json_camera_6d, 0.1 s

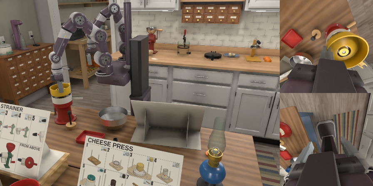R -391 -261 1810, 2 92 40, 33 -38 86, 94. L -520 -16 1429, 3 92 40, -42 -35 84, 3. Base. Camera 1588, -1 -91 -40
{"right": {"position": [-0.391, -0.261, 1.810], "rotation": [-0.945, -0.118, 0.305, 0.327, -0.385, 0.863], "gripper": 0.094}, "left": {"position": [-0.520, -0.016, 1.429], "rotation": [-0.907, 0.190, -0.375, -0.420, -0.351, 0.837], "gripper": 0.003}, "base": [0.000, 0.000, 0.000]}

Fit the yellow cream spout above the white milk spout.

{"right": {"position": [-0.391, -0.261, 1.810], "rotation": [-0.945, -0.119, 0.305, 0.327, -0.384, 0.863], "gripper": 0.094}, "left": {"position": [-0.520, -0.011, 1.431], "rotation": [-0.904, 0.194, -0.382, -0.428, -0.350, 0.833], "gripper": 0.000}, "base": [0.000, 0.000, 0.000]}
